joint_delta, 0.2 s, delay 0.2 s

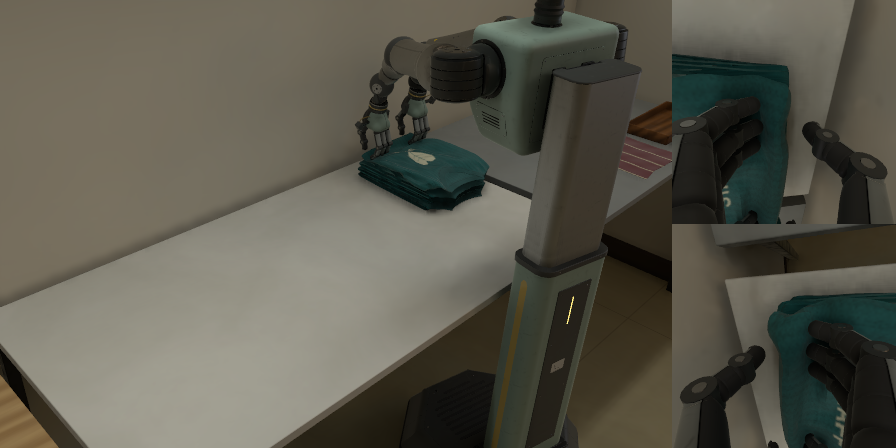R joints 84 6 -124 39 -54 17 -59, 726 -161 90, 16 2 -99, -97 -20 -16, 39, tips 0 -28 145, 23 31 146, 0 29 146, -23 31 146. L joints 83 -13 -136 32 -53 25 -19, 694 15 87, 15 2 -99, 97 20 15, 37, tips 0 27 145, 23 -31 146, 0 -28 146, -23 -30 146. Torso joints 844. Base. Camera -1066 1262 1064, 73 -46 -51, -53 -85 2

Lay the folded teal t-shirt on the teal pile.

R498500500499500500500501t500499500i500499502m500500501r500497501 L497499499499501500501503t500501500i500501502m500498501r500500501
